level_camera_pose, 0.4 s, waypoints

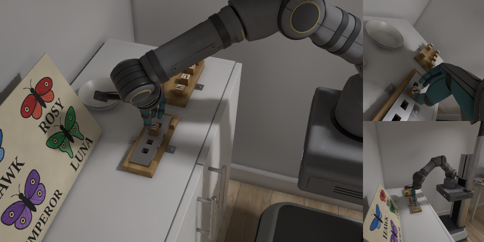R -70 660 689, -2 100 -2, 33 2 94, 25, tips 12 20 104, 18 58 105, 3 58 105. Base. Camera 728, -1 70 72, 100 1 0
R482665422498600498533502594025t500500500i500500500m500500500 B500500500

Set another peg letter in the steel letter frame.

R489659461500600500532500595027i500502500m500501500
